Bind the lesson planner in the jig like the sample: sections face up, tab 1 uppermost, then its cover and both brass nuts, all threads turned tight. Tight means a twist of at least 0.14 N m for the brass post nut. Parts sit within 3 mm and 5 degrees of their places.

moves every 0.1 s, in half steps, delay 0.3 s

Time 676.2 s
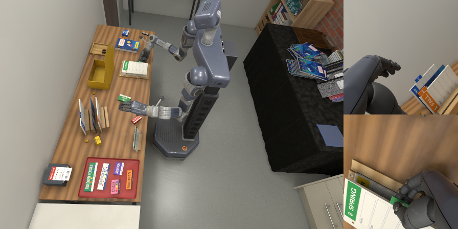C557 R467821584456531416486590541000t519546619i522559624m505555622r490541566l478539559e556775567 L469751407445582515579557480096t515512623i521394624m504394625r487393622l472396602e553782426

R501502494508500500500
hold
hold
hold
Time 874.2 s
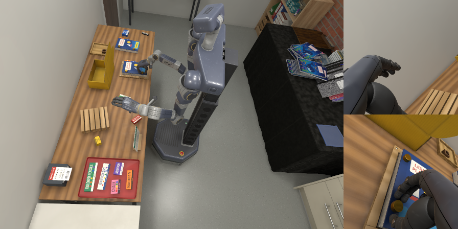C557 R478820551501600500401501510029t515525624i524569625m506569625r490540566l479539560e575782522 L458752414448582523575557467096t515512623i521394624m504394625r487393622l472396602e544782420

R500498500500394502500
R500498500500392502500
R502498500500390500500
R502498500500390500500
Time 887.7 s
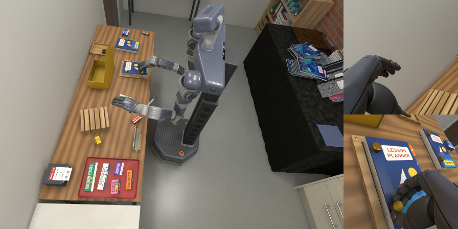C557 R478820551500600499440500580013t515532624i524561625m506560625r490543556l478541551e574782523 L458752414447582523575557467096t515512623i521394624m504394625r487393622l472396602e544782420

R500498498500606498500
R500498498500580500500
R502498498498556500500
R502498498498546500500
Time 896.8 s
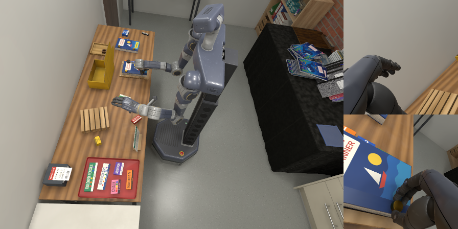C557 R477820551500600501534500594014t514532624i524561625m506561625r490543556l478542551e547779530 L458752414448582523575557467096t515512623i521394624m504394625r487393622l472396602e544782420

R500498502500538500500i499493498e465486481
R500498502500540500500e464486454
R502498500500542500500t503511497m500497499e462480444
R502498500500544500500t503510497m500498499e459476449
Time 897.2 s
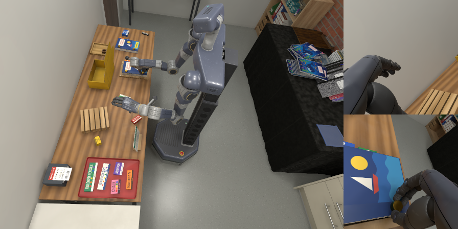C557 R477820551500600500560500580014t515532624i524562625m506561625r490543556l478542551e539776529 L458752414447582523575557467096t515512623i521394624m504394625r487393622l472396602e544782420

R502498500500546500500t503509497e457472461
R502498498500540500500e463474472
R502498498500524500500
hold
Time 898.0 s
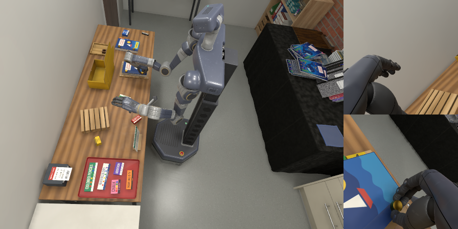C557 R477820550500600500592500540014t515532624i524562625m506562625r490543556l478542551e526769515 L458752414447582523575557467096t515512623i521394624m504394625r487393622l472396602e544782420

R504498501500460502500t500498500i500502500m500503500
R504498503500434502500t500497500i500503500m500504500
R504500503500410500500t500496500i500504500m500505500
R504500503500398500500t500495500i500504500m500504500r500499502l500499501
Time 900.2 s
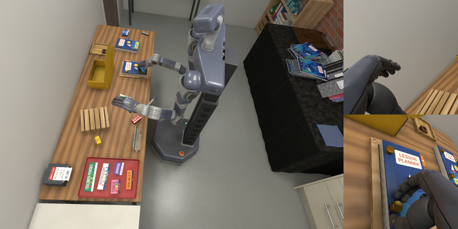C557 R478820551500600500416500554029t515525624i524569626m506569625r490540566l479539559e577782523 L458752414447582523575557467096t515512623i521394624m504394625r487393622l472396602e544782420

Ri500494500
R502500500498502500500t500505500m500495500
R502500500500512500500t500505500i500496500m500495500
R502502500500528500500t500504500i500494500m500495500
R502502500500550500500t500499500i500494500m500495500
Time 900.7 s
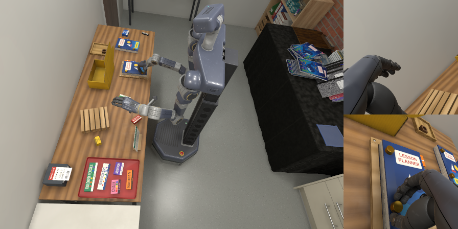C557 R478820551500600500416500554022t515528625i524564625m506565625r490540566l479539559e577782523 L458752414447582523575557467096t515512623i521394624m504394625r487393622l472396602e544782420

R502502500500568498500t501508498i499497499m500497499
R502502500500576498500t503520493i498493497m500493496r500500498l500500498
R504502501500572498500t504531488i497489495m499488493r500500497
R504500501502546500500t504531487i497487495m499486493l501500497
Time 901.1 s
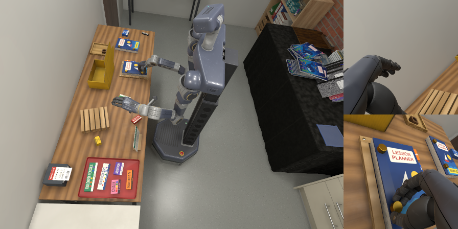C557 R477820551499600500429500571016t515530625i524560626m506561626r490540566l479539559e574782523 L458752414447582523575557467096t515512623i521394624m504394625r487393622l472396602e544782420

Rt504531487m499485493r500500497
Ri498487495r500500497l501501498
Rl500500498
R502500502498504498500r500500497l500500498
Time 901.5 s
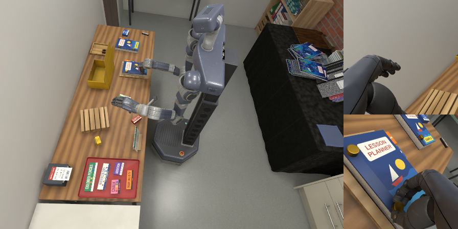C557 R477820551499600500469500595012t515533624i524559625m505560625r490540563l479539557e565782522 L458752414448582523575557467096t515512623i521394624m504394625r487393622l472396602e544782420

R502500500498520498500
R502500500500538500500r500501497l500501498
R502500500500548500500
R502498500500548500500
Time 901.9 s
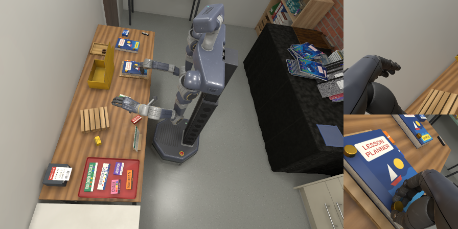C557 R477820551500600500471500596011t516533624i524558625m505559625r490540560l479540555e564782522 L459751414447582523575557467096t515512623i521394624m504394625r487393622l472396602e544782420

R502498500500548500500r500501499l500501498
R502498500498548500500e449486482
R502498500498548500500
R502498500500546500500r499501499
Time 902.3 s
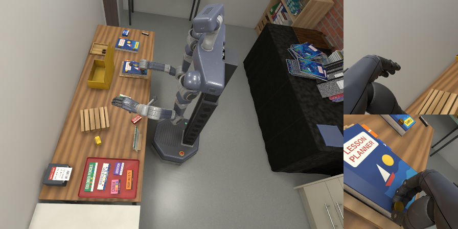C557 R477820551500600500503500600011t515533624i525558625m505560625r490541558l479541553e556781521 L458752414448582523575557467096t515512623i521394624m504394625r487393622l472396602e544782420

R502498500500528500500
hold
hold
R502498500500500500500
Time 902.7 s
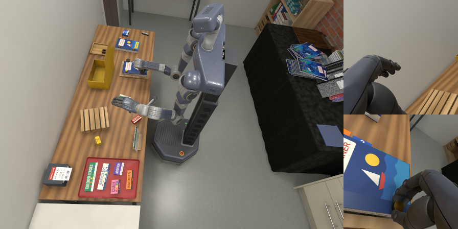C557 R477820551499600500538500593011t515533624i525558625m505560625r490542557l478542551e546778517 L458752414447582523575557467096t515512623i521394624m504394625r487393622l472396602e545782420

hold
R502498500500512500500
R502498500500530500500
R502498500500544500500
R502498500500548500500
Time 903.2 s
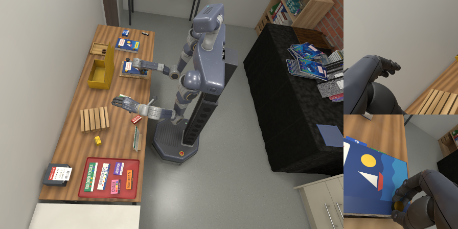C557 R477820551500600500542500591011t514533624i525558625m505560625r490542556l478542551e544778517 L458752414447582523575557467096t515512623i521394624m504394625r487393622l472396602e545782420

R502498500498548500500
R502498500498550500500t509530487i496487495m501485492r500501499
R502498498500550500500
R502498498500548502500t513530487m500484492
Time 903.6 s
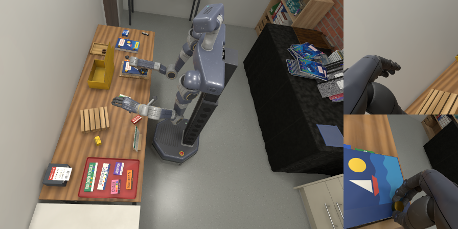C557 R477820551500600501565500576011t512533624i525558625m505560625r490542556l478542551e537775516 L458752414448582523575557467096t515512623i521394624m504394625r487393622l472396602e545782420

R502498498500538502500t512531486i496485494m498481491
R502498498500518500500m498482492
Rm498481491
hold
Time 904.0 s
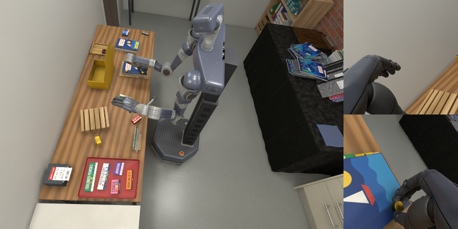C557 R477820551500600500588500547012t511533624i524558625m508562625r490543556l478542551e528770516 L458752414447582523575557467096t515512623i521394624m504394625r487393622l472396602e545782420

hold
R502498498500498500500t505517495i498492497m502491496
R502498498500492500500t499500500i501500500m501501500
R502498500500478500500t499498500i500501500m501503500
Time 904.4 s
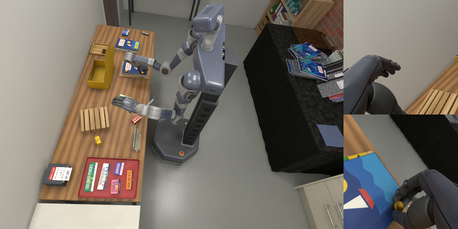C557 R477820551500600500592500540011t514533624i524559625m504560625r490543556l478542551e526769516 L458752414448582523575557467096t515512623i521394624m504394625r487393622l472396602e545782420

R504498501500462500500t498497500i500502500m501504500
R504500501500436500500t498497500i499503500m501504500
R504500503500416500500t499493500i500508500m501507500r500499502l500499501
R506500501498408500500t500493500i500507500m501505500r500497503l501497503
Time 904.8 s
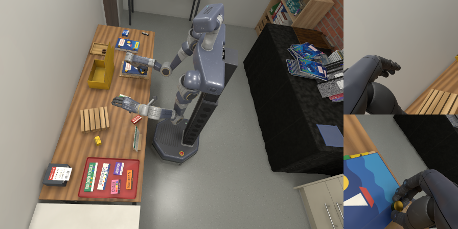C557 R477820551500600500588500548015t515532624i525561626m504562626r490543556l478542551e528770516 L458752414447582523575557467096t515512623i521394624m504394625r487393622l472396602e545782420

R504500501498406502500t501495500i500506500r500498506l501498505
R504500501500404502500t502499500i499503500r500499504
R502500500500404500500t501501500
R502500500500406500500r500500502l500501503
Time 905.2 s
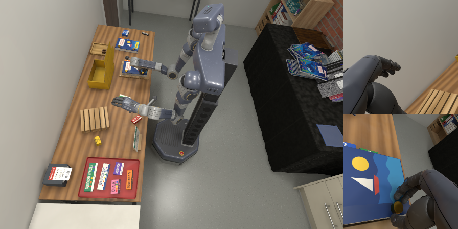C557 R478820551500600500548500588027t513525624i524567626m505568626r490542557l478540552e542777517 L458752414448582523575557467096t515512623i521394624m504394625r487393622l472396602e545782420

R502500500498406500500r500500502
R504502499498404500500i500499500r500500502l500500503
R504502501500412502500r500500502
R502500500500446502500r500500502
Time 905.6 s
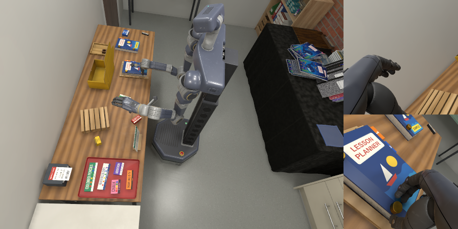C557 R478820551500600500478500598030t515524624i523570626m506569626r490541562l479539556e562782522 L458752414448582523575557467096t515512623i521394624m504394625r487393622l472396602e544782420

R500500500500480500500i501499500r500500502
R500500500
hold
Rt500504500i500495500m500495500
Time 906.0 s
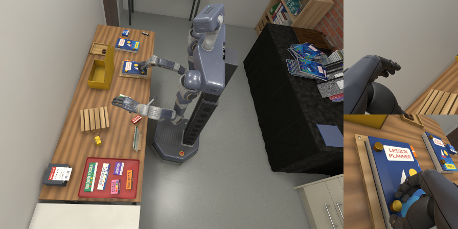C557 R478820551500600500427500569029t515525624i523569626m506569626r490540564l478539559e575782523 L459751414447582523575557467096t515512623i521394624m504394625r487393622l472396602e544782420

R502500500t500505500
R500502500t500505500i500494500m500494500
Rt500505500i499500500m500494500
R502502498500502500500t500502500i500501500m500494500
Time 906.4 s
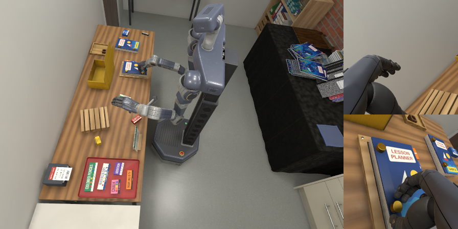C557 R478820551500600500426500568028t515525624i524568626m506568626r490540566l478539559e575782523 L458752414448582523575557467096t515512623i521394624m504394625r487393622l472396602e544782420

R502502500500514500500t500499500m500494500
R502502500500528500500t501506498i500496499m500497498
R502502498500542500500t502519494i499490497m500493496r500500498l501500498
R502502498500554500500t504530488i498485495m499488493r500500497
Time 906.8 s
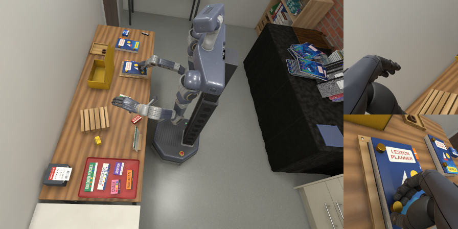C557 R478820551500600500427500568018t515529625i524564626m506561626r490541566l478539559e575782523 L459752414447582523575557467096t515512623i521394624m504394625r487393622l472396602e544782420

R500500500500558500500t504531487i498487495m499487493l501500497
R500498500500554500500t506529488r500500497
R500498502500534500500i497488496r500500497l501500498
R502498502500514498500t509528488l500500498
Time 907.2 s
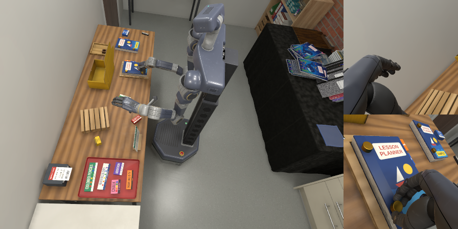C557 R478820551499600500449500586013t513532624i524561624m506559625r490540564l479540558e570782523 L459752414447582523575557467096t515512623i521394624m504394625r487393622l472396602e544782420

Rt510529488r500500497l500500498
hold
R502498502500504500500r500501497l500501498
R502498502500518500500
